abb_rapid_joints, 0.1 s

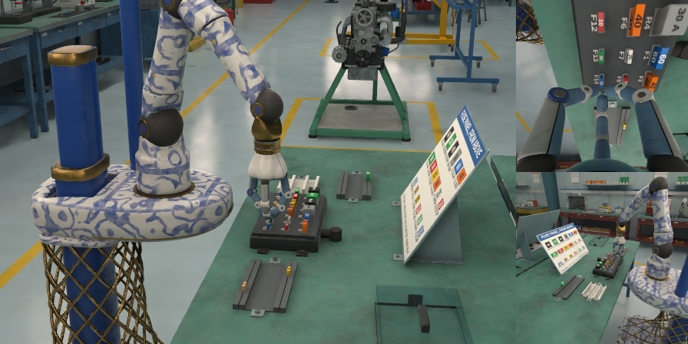R joints 41 13 14 128 -4 40 5, 363 -163 81, 1 0 -100, 87 -49 1, 8, tips 0 -13 143, 10 8 144, -10 6 143. Torso joints 525. Base. Camera 629 -1707 705, -17 93 -32, 98 18 -1
MoveAbsJ [41.1,12.5,13.7,127.8,-4.0,39.6,4.7], vmax, fine, tool0;
g_MoveTo 8.4;
Set_thumb [0.0,-12.6,143.4];
Set_index [10.0,7.7,144.0];
Set_middle [-9.5,6.3,143.3];
Set_torso [525.4];
Set_base [0.0,0.0,0.0];

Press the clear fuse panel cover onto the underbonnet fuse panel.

MoveAbsJ [41.5,10.3,13.8,126.5,-3.0,43.2,3.8], vmax, fine, tool0;
g_MoveTo 25.1;
Set_thumb [0.0,-20.6,145.6];
Set_index [17.1,10.4,145.8];
Set_middle [-17.8,10.4,145.5];
Set_base [0.1,-0.2,0.0];
